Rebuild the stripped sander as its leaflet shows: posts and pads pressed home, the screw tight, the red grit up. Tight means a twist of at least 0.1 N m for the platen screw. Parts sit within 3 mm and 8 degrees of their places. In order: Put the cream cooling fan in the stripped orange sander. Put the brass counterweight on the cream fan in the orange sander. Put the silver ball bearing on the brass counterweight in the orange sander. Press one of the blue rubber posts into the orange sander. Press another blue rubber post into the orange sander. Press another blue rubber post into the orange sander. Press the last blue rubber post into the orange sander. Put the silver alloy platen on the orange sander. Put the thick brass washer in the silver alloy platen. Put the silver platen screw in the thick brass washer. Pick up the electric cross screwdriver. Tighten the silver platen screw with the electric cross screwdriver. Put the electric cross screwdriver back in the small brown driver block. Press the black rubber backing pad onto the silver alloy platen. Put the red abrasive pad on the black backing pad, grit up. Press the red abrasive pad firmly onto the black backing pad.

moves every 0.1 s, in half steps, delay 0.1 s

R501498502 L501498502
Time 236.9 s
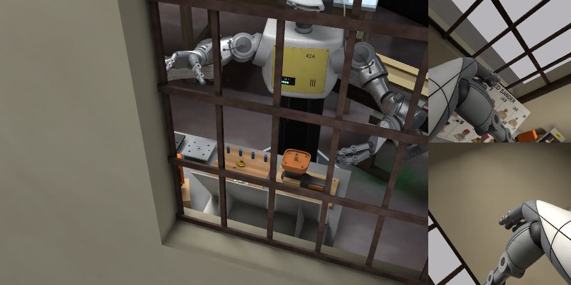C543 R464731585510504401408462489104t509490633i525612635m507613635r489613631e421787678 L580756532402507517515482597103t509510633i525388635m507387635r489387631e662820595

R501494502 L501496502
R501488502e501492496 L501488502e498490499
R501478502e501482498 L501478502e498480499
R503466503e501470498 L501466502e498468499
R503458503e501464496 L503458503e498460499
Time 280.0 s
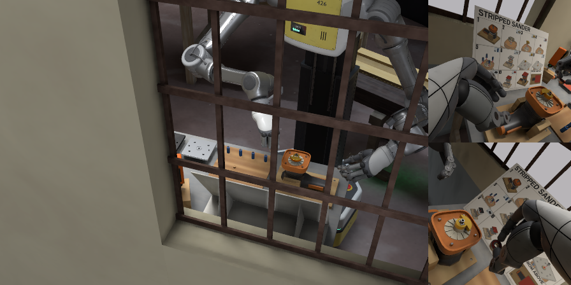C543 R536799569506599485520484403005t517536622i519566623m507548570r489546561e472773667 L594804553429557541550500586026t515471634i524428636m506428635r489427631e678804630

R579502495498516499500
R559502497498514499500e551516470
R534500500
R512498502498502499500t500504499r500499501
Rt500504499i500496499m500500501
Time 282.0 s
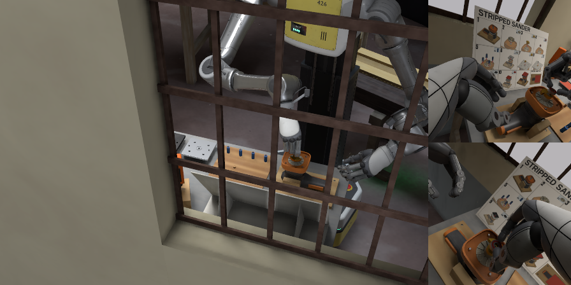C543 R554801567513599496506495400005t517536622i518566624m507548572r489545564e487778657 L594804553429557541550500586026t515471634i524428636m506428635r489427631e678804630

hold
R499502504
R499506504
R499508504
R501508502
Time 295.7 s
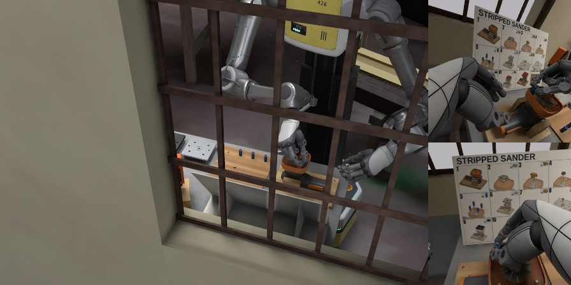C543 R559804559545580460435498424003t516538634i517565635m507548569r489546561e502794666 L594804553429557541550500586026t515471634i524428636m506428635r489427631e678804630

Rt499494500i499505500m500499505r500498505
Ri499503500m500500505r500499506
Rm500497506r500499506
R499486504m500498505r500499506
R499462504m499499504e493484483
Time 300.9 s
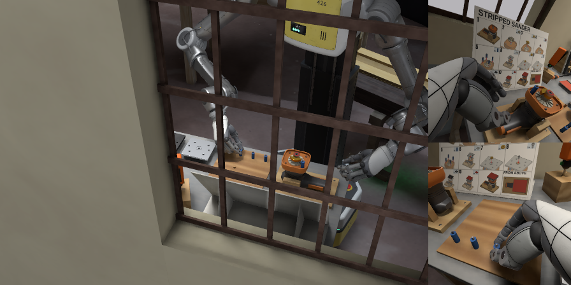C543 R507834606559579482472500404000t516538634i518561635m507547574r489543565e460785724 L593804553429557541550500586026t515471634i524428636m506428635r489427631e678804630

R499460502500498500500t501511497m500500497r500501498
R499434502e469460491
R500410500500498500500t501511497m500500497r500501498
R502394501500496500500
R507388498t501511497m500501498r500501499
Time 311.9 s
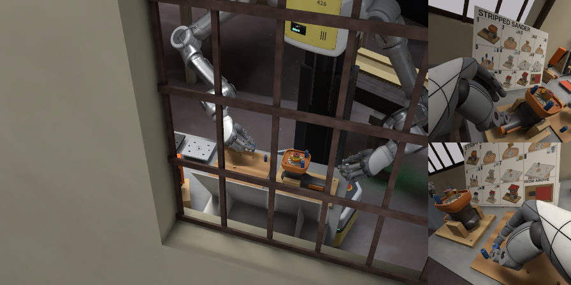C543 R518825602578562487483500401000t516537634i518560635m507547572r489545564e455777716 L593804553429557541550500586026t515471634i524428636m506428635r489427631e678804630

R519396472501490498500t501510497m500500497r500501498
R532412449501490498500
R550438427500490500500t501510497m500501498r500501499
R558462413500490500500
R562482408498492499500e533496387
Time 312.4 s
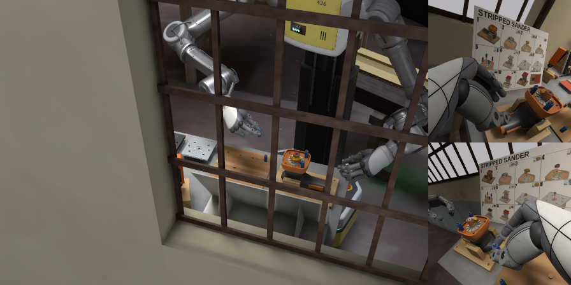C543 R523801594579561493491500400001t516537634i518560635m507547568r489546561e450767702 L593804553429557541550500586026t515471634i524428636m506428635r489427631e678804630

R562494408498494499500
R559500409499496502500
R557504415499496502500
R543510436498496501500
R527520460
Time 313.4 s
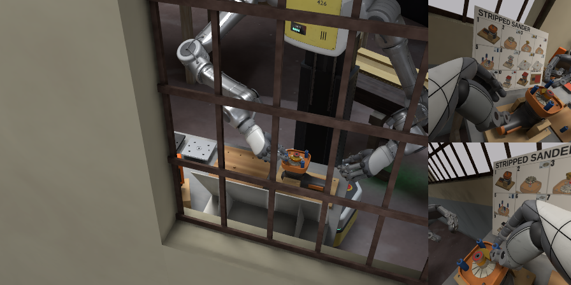C543 R544801563579561500500500400001t516537634i518560635m507548568r489547560e466767669 L593804553429557541550500586026t515471634i524428636m506428635r489427631e678804630

hold
R499500504
hold
hold
R499498504
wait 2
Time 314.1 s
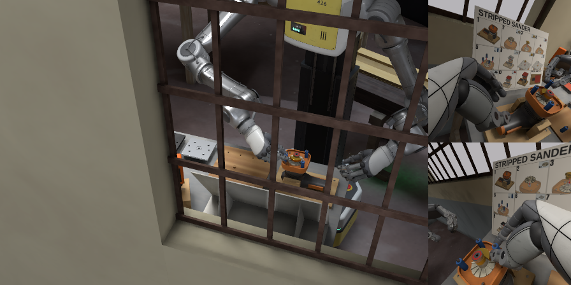C543 R544801563579561499500500400001t516537634i518560635m507548568r489547560e466767669 L594804553429557541550500586026t515471634i524428636m506428635r489427631e678804630

R501500502504500501500
R501504502508500502500
R501506502508500502500
R499506502507500504500
R499508502
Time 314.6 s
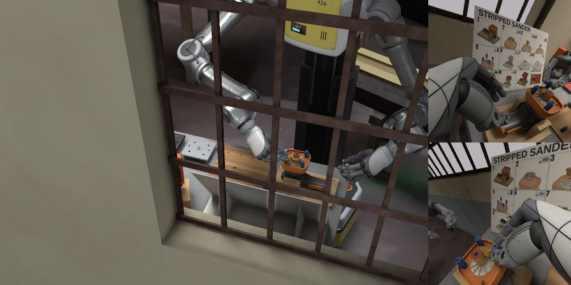C543 R544803563578562502499504400001t516537634i518560635m507548568r489547560e466766668 L594804553429557541550500586026t515471634i524428636m506428635r489427631e678804630

R501510502
R501514504
R499512504
R499508504
R499504504
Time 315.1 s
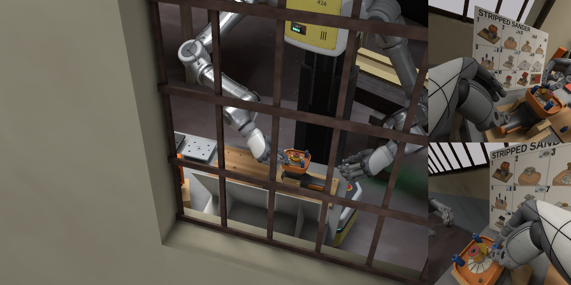C543 R544805563577563503499505400001t516537634i518560635m507548568r489547560e467766667 L594804553429557541550500586026t515471634i524428636m506428635r489427631e678804630

R499498504
R499492504
hold
hold
Rt503511497
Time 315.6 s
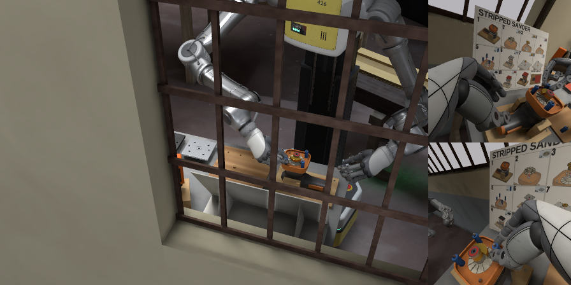C543 R544805563577564503499506400001t516537634i518561635m507548568r489547560e466766667 L594804553429557541550500586026t515471634i524428636m506428635r489427631e678804630

hold
Rt502508498i501493498
Rt501503499i500497499
Rt500499500i500500499
Ri500500499
Rt500499500i500501500
Rt500499500
Rt500497500i500503500
Rt499495500i499506500m500499503r500499503
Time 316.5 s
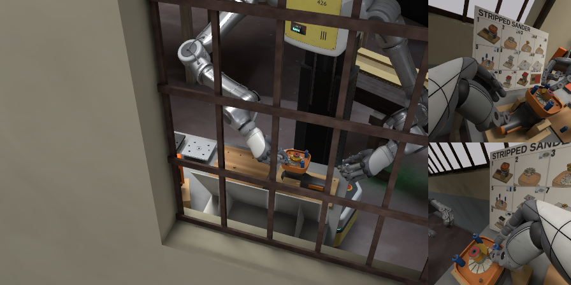C543 R544805563577563503499505400004t516536634i518563635m507548568r489547560e466766667 L594804553429557541550500586026t515471634i524428636m506428635r489427631e678804630

Rt499496500m500499505r500499505
Rt500499500m500497506r500499506
R501494502m500499507r500499506
R501472504m500500505r500499505
R496452511m500501504r500498504
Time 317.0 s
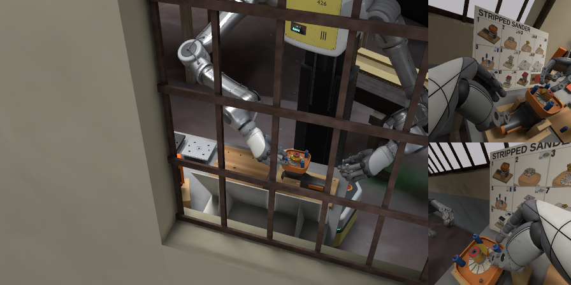C543 R544804563577563503499506400010t516532634i517569635m507546575r489545568e466766667 L594804553429557541550500586026t515471634i524428636m506428635r489427631e678804630

R480454538498506499500
R462470570499510498500t500499500m499500502
R451486592499512498500m499500502r500500501
R447494599497512497500e457518606
R449506599497514497500m500501501e465520613
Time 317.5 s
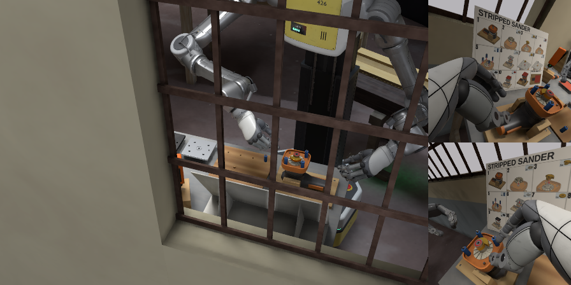C543 R538796574577563497493504400010t515532634i517569635m507546579r489543571e458767680 L594804553429557541550500586026t515471634i524428636m506428635r489427631e678804630

R449514597499516496500i499500500e476524618
R455532591499518496500
R460554584497520495500
R469578566495522494500
R480594546495524494500
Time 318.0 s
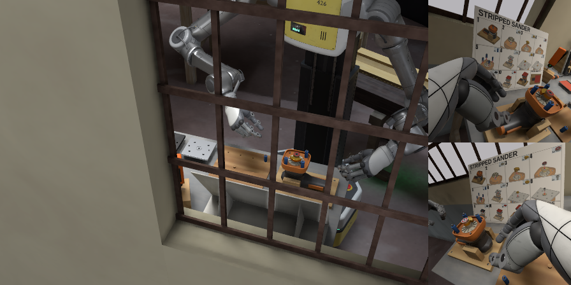C543 R524804598577561482476502403011t515531634i516570636m507547580r489543571e455776710 L594804553429557541550500586026t515471634i524428636m506428635r489427631e678804630

R492600527497524497500
R500600515497522497500
R502582507497518497500
R503560505498512499500
R501534504498508499500
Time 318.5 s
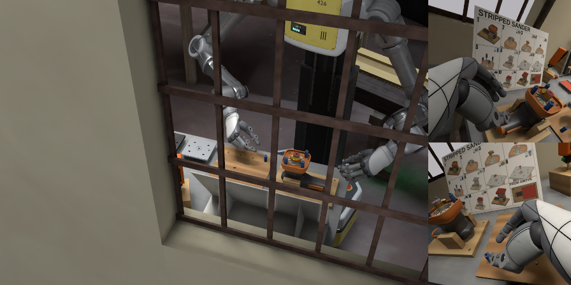C543 R522826602575557466459500409011t515531634i516570636m507547580r489543571e472796728 L594804553429557541550500586026t515471634i524428636m506428635r489427631e678804630

hold
hold
hold
R514506494
R527514485
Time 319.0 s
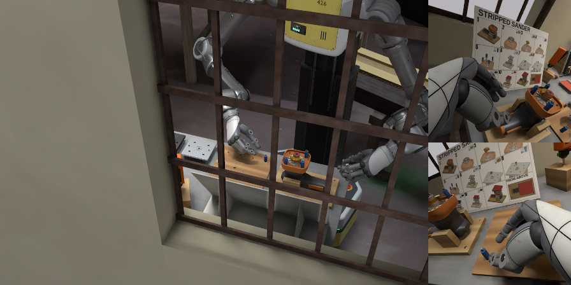C543 R522830602574557464456500410011t515531634i516570636m507547580r489543571e477799730 L593804553429557541550500586026t515471634i524428636m506428635r489427631e678804630

R534516483
R531516487
R526514489
R521510492499498502500
R511506497
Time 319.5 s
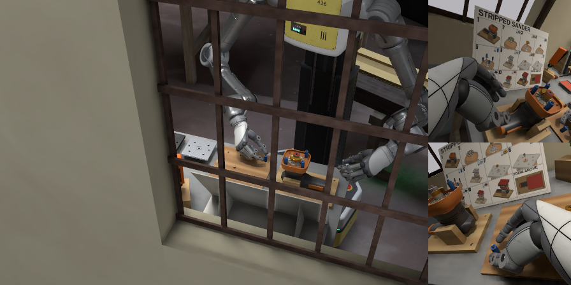C543 R529834598574557465457500410011t515531634i516570636m507547580r489543571e484804726 L594804553429557541550500586026t515471634i524428636m506428635r489427631e678804630

R504502499500500500500
hold
Rt500501500i500498500
Rt501504500i501495500
Ri501494500
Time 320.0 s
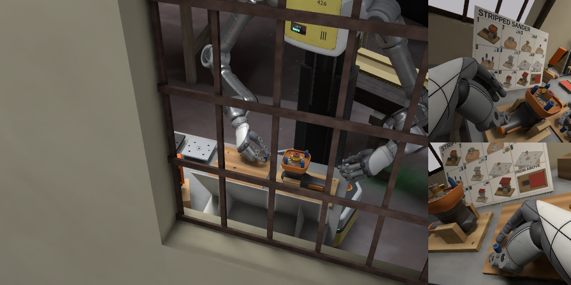C543 R530835598574558465457500410011t515531634i516569636m507547580r489543571e485805725 L594804553429557541550500586026t515471634i524428636m506428635r489427631e678804630

Rt501504500i501494500
Rt500503500i500495500
Rt500503500i500495500
Rt500503500
Rt500502499i501496498
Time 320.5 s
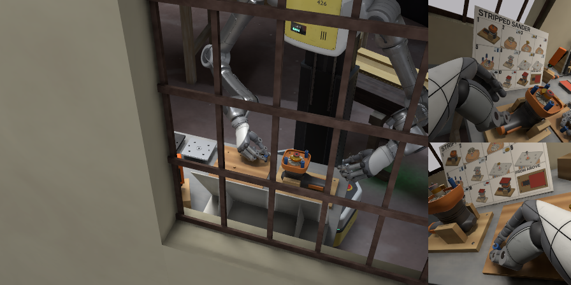C543 R530835597574557465457500410002t516536634i517562636m507547580r489543571e485805725 L594804553429557541550500586026t515471634i524428636m506428635r489427631e678804630

Rt500507498i501492497m500500498r500500498
Rt501511496i502489495m500500496r500500497
Rt501511497r500500497
Rt501511497m500500497r500500497
Rt501511497i502490497m500500497r500500497
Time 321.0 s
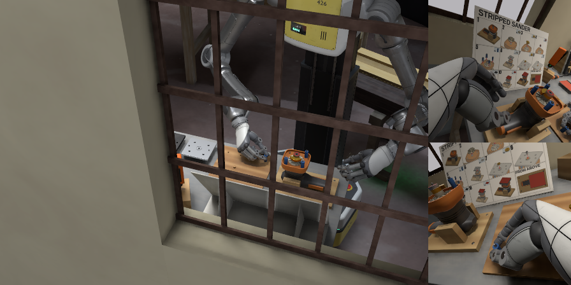C543 R530835598574558465457500410001t516537634i518560635m507547576r489544568e485805725 L594804553429557541550500586026t515471634i524428636m506428635r489427631e678804630

Rt501511497m500500497r500500497
Rt501511497m500500497r500501497
R499494502t500510497m500500497r500501497
R499482502
R499464502t501510497i501489496m500500497r500501497
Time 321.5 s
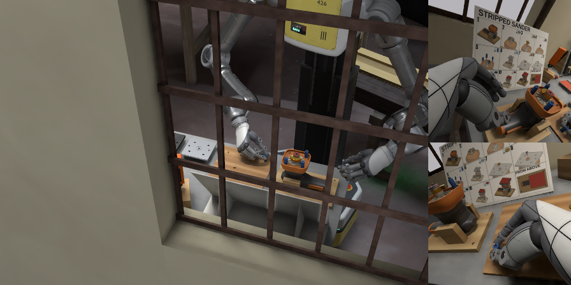C543 R530834597574558465457500410000t516537634i518560635m507548572r489545564e485805725 L594804553429557541550500586026t515471634i524428636m506428635r489427631e678804630

R499442504500502500500
R501422502t501510497m500500497r500501498e481488492
R501406502500502500500e477486487
R502396499500504500500e476486476
R512396489500504500500e485490460
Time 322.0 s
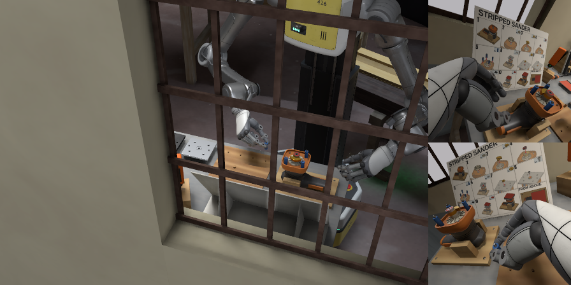C543 R530816598573558464455500411001t516537634i517560635m507548568r489546561e482803723 L594804553429557541550500586026t515471634i524428636m506428635r489427631e678804630

R525404474500504500500e498496439
R544430453500504500500e521508419
R559458437500506500500e543516407
R568480429
R565496432500504500500
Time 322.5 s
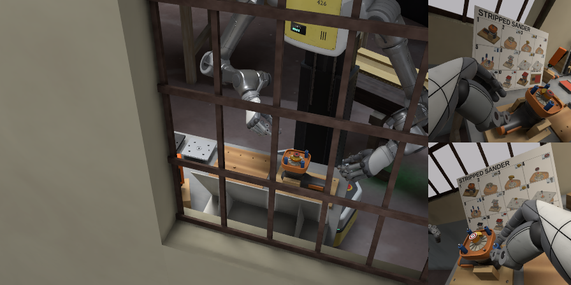C543 R540798586571558461451501413000t516537634i517560635m507548568r489546561e485804707 L593804553429557541550500586026t515471634i524428636m506428635r489427631e678804630

R549512448
R530520470
R512516489498502501500
hold
hold
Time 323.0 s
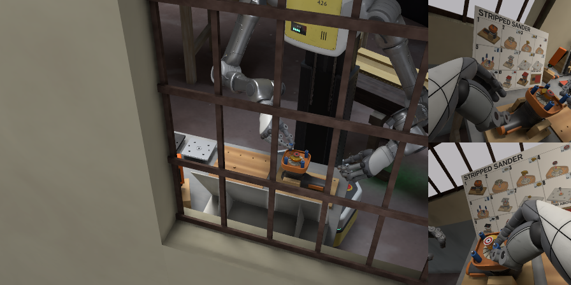C543 R550801576571558459450500413000t516537634i517560635m507548568r489546561e496807695 L594804553429557541550500586026t515471634i524428636m506428635r489427631e678804630

Rt501510497m500501499r500501499
R499500502t501510497
R498506501502500499500t501510497
R498514501503500497500t501510497
R498516501t501510497
R499514504t501510497
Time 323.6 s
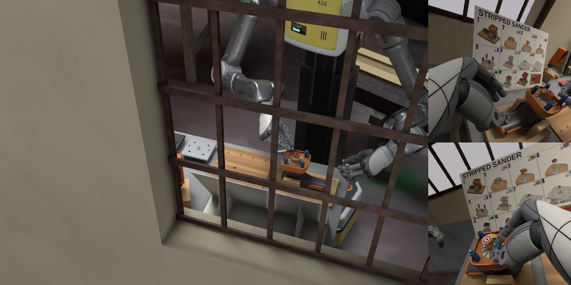C543 R549803576571558460450502414001t516537634i517560635m507549567r489547560e496807695 L594804553429557541550500586026t515471634i524428636m506428635r489427631e678804630

R499512504t501510497
R499512502t501510497
R499508502t501510497
R499504502t501510497
R499498502t501510497
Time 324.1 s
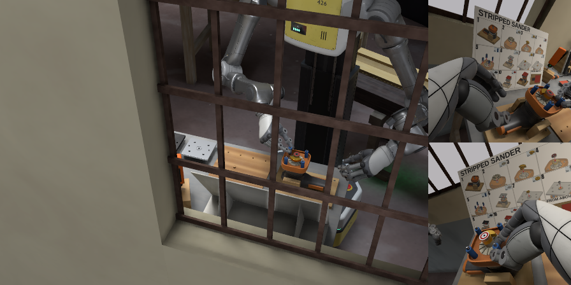C543 R549805576571557460450502414001t516537634i517560635m507549567r489547560e497808697 L594804553429557541550500586026t515471634i524428636m506428635r489427631e678804630

R499494502t501510497
R499494502t501511497
Rt501511497i502490497
Rt501511497
Rt501511497
Rt501509497i501493497
Rt500503499i500497499
Rt500499500i500501500
hold
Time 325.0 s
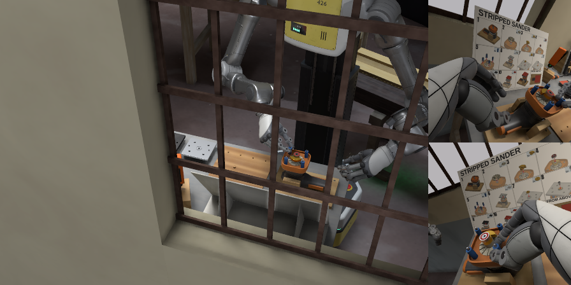C543 R549805576571558460450502414003t516536634i518561636m507549567r489547560e497808696 L594804553429557541550500586026t515471634i524428636m506428635r489427631e678804630

Rt500499500i500501500
Ri500501500
R499498504t499497500i499503500
Rt499495500i499508500m500499503r500499503
Rm500499505r500497506
Rt500498500m500499509r500497508
Rt500501500m500500505r500498507
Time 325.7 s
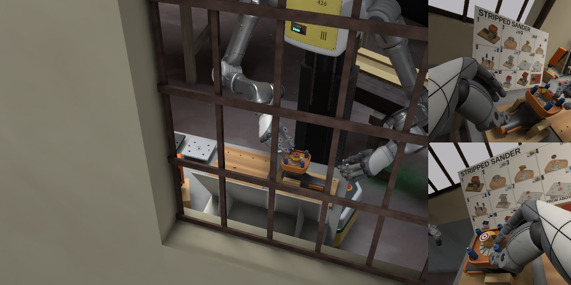C543 R549805576571557460450502414011t515531634i517568636m507548570r489545563e497808696 L594804553429557541550500586026t515471634i524428636m506428635r489427631e678804630

Rm500500504r500500505
R499494502m500500502r500500503
R499472504m500500502e486490485
R492452506502500501500t500499500i500501500m500500502r500500501
R459454517504498507500t499495500i499505500m500500502
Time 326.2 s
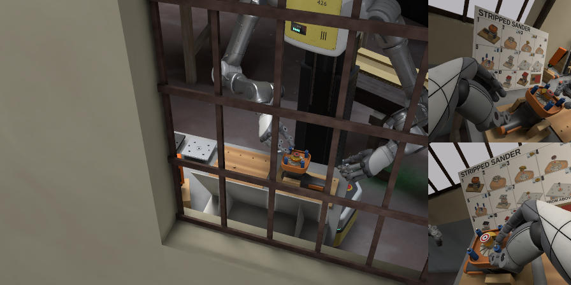C543 R549803576571557460450502414011t515531634i517570636m507547577r489543571e496807695 L594804553429557541550500586026t515471634i524428636m506428635r489427631e678804630

R426468530506496514500t499492500i500508500m500500502
R406484540507494517500t498490500i499510500m500500502
R399492542509494517500t498489500i500511500
R401500543509494519500t498489500i499511500e409440539
R402504541509494519500t498489500i500511500e416438543
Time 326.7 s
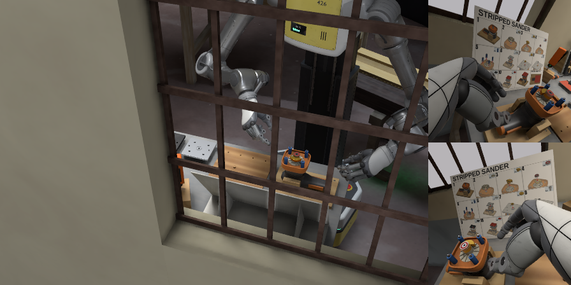C543 R531796583565567465452501412027t514521634i516581636m507547580r489544571e478798699 L593804553429557541550500586026t515471634i524428636m506428635r489427631e678804630

R404514541509494519500t498489500i500511500
R405520544509492519500t498489499i500511499
R408530547509492519500t498489499i500511499
R411536546509494519500t498489500i500511500
R415544545509496517500t498489500i500510500
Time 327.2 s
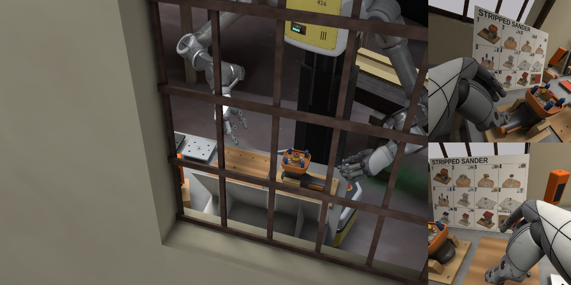C543 R506801593554580474457499410053t511504634i516599635m507547580r489544571e460784712 L594804553429557541550500586026t515471634i524428636m506428635r489427631e678804630

R419550544509496517500t498490499i500509499
R421554545509494517500
R423556545509494519500e477466541
R426554544507494519500
R428550543507496517500
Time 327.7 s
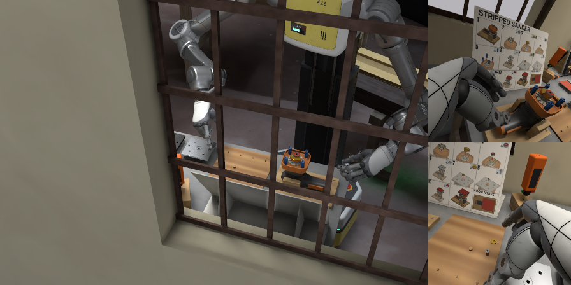C543 R484815605542589483462500408073t509490633i516612634m507547580r489544571e453775724 L593804553429557541550500586026t515471634i524428636m506428635r489427631e678804630

R441540534507496512500
R459530525505498510500
R479516514
R494504506
hold
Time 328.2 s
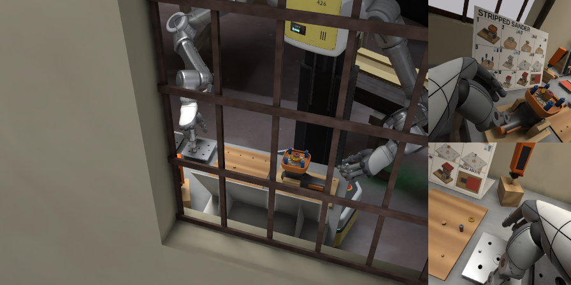C543 R470825612533594488464500407074t509490633i516612634m507547580r489544571e451770730 L593804553429557541550500586026t515471634i524428636m506428635r489427631e678804630

hold
hold
hold
R502498501
hold
R502498501
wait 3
Rt500496499i501506498m499501505r500500501
Rt498487494i504516492m498515525r500501514
Rt498479488i507523485m498551541r498525542
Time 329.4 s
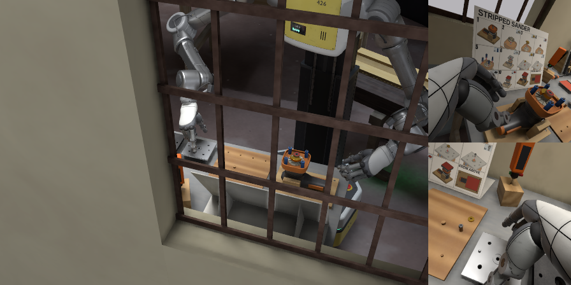C543 R470825612532594488464500407075t509489633i516613634m507547581r489544571e451771730 L593804553429557541550500586026t515471634i524428636m506428635r489427631e678804630

Rt498477485i507521483m500584528r498574545
Rt498484488i505516484m501574508r499594521
Rt499491492r502573495
Ri501504495m501519492
Rr501510494
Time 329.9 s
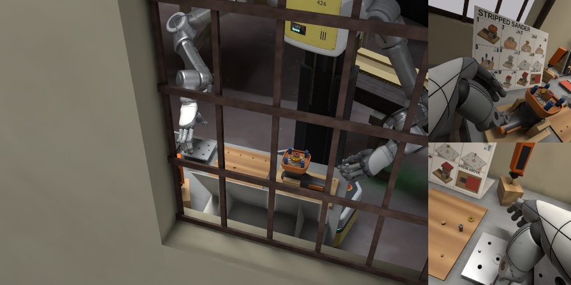C543 R470825612532594488464500407104t506462616i524641614m506634617r488633615e451771730 L593804553429557541550500586026t515471634i524428636m506428635r489427631e678804630

R501502502t500501501i500497503m500501501r500500502
R501518502499498502500t501505503i500494506m500494506r500494506
R501534502t501508507i500490509m500490509r500490509
R501542502t501511510i500489510m500489510r500489509
R501540502t501512508i500489509m500489509r500489509
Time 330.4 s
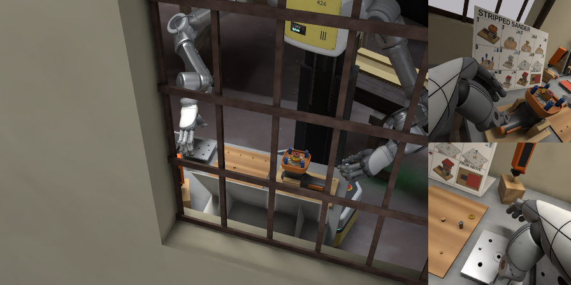C543 R470827612532594488465500406104t506464617i524638616m506638617r489638614e452772730 L593804553429557541550500586026t515471634i524428636m506428635r489427631e678804630

R501536502t501511505i500489508m500489508r500489508
R501530502t501509504i500494504m500494504r500495504
R501520502t501506502i500495503m500495503r500495503
Rt500503501i500496503m500497502r500497502
Rt499494497i500497501m500498501
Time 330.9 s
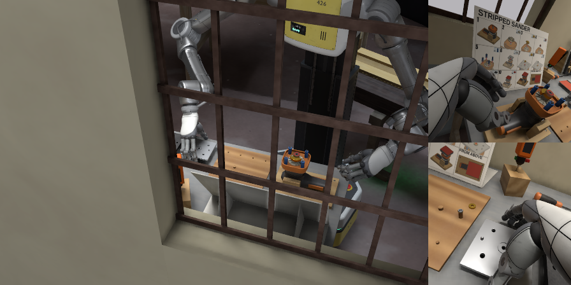C543 R470837612532594488465500406104t508482629i524623629m506622630r489623626e455777730 L593804553429557541550500586026t515471634i524428636m506428635r489427631e678804630

Rt499507503i500490504m500493503r500493504
Rt500500499i501498501m500497501r500498501
Ri501499502m500496503r500496503
R499498502t500497498i500500501m500497502r500495502
Rt500502502i500497503m500496503r500495502
